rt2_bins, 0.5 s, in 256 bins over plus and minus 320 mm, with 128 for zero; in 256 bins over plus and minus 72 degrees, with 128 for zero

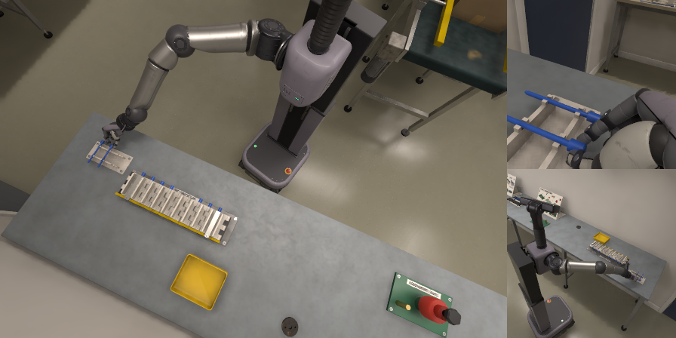R 659 -460 40, 63 16 -76, 25 -97 0, 1, tips 13 29 104, 13 49 106, 5 37 56, -8 34 51. Base. Camera 608 157 912, -25 -13 -96, -62 78 5

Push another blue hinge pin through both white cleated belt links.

0 111 133 140 128 128 128 255 128 128 128 128 128 128 128 128 127 128 128 127 128 128 128
